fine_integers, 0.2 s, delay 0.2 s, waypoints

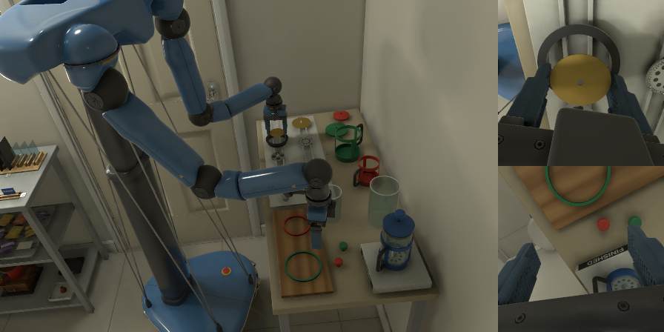R 607 -197 192, 0 0 -100, 0 100 0, 94. L 327 452 67, 0 0 -100, 100 9 0, 63. Base. Camera 741 -1016 1136, -28 72 -63, 96 26 -12
60710,-19726,19246,-6,-31410,0,9400,32673,45182,6653,-21118,-23212,15,6309,0,0,0

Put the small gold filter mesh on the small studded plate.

60719,-19653,19279,-4,-31414,4,9400,34883,38163,5419,-23643,-20722,143,6025,-36,3,1
